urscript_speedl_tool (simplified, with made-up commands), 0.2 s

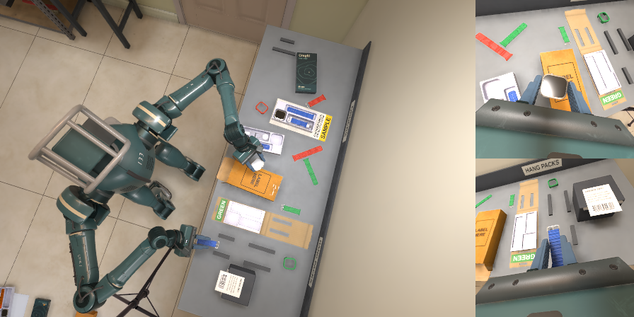R -126 1106 -139, 74 65 -17, -22 1 -97, 23. L 84 1096 179, 46 77 -45, -71 1 -71, 50. Base. Camera 1243, 0 98 18, 100 0 0

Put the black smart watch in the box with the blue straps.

right: speedl(in_tool([0.000, 0.000, 0.000, 0.00, 0.00, 0.00]), a=5)
right: rq_move(212)
left: speedl(in_tool([0.000, 0.000, 0.000, 0.00, 0.00, 0.00]), a=5)
left: rq_move(151)
set_base([-0.011, 0.033, 0.00])
